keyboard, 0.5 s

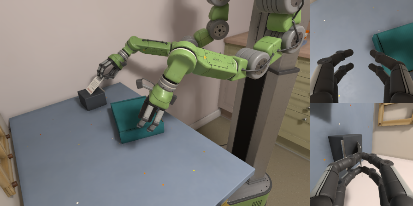R -310 400 994, -70 50 -51, -40 -87 -30, 0, tips 19 -6 146, 18 5 146, -18 7 146, -18 -5 146. L -56 399 556, -50 86 0, 0 0 100, 36, tips 19 26 147, 18 -26 147, -18 -26 147, -18 26 147. Base. Camera 544, -3 51 86, 100 6 0

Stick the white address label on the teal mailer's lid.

R> d40 r21 s61 ring 0 0 1
